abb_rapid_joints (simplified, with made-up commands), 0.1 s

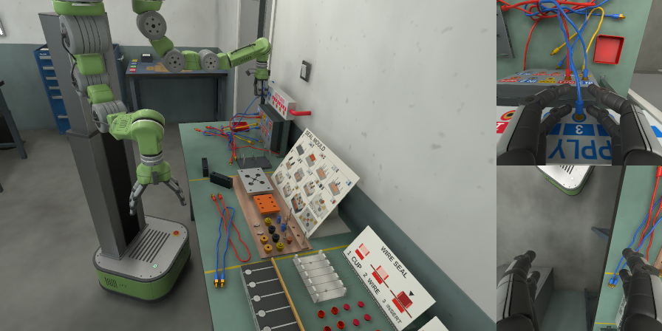R joints 34 -20 69 61 56 -143 -13, 406 -419 187, 0 0 -100, 82 57 0, 126, tips 18 -74 147, 18 74 147, -18 74 147, -18 -74 147. L joints 38 29 46 34 52 -136 -48, 522 544 259, 2 1 -100, -49 87 0, 23, tips 19 19 147, 18 -19 146, -18 -19 147, -18 20 147. Torso joints 822. Base. Camera 801 -1021 756, -17 83 -52, 97 24 6
T_ROB_R: MoveAbsJ [34.5,-19.8,68.8,61.3,55.9,-142.6,-13.3], v10, fine, tool0;
T_ROB_R: g_MoveTo 126.1;
T_ROB_R: Set_thumb [18.4,-73.8,146.7];
T_ROB_R: Set_index [18.4,73.7,146.7];
T_ROB_R: Set_middle [-18.4,73.7,146.7];
T_ROB_R: Set_ring [-18.4,-73.6,146.7];
T_ROB_L: MoveAbsJ [38.4,28.5,46.1,33.7,51.6,-135.9,-47.6], v10, fine, tool0;
T_ROB_L: g_MoveTo 22.7;
T_ROB_L: Set_thumb [18.7,19.3,146.9];
T_ROB_L: Set_index [18.4,-19.3,146.4];
T_ROB_L: Set_middle [-18.4,-19.0,146.9];
T_ROB_L: Set_ring [-18.4,19.6,146.6];
Set_torso [822.0];
Set_base [0.0,0.0,0.0];

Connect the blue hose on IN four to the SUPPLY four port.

T_ROB_R: MoveAbsJ [34.5,-19.8,68.8,61.3,55.9,-142.6,-13.4], v10, fine, tool0;
T_ROB_L: MoveAbsJ [38.2,26.5,49.2,33.9,52.6,-138.1,-46.1], v150, fine, tool0;
T_ROB_L: g_MoveTo 17.2;
T_ROB_L: Set_thumb [18.7,13.3,146.9];
T_ROB_L: Set_index [18.4,-15.4,146.4];
T_ROB_L: Set_middle [-18.4,-13.0,146.9];
T_ROB_L: Set_ring [-18.4,14.6,146.6];
Set_base [0.1,0.1,0.0];
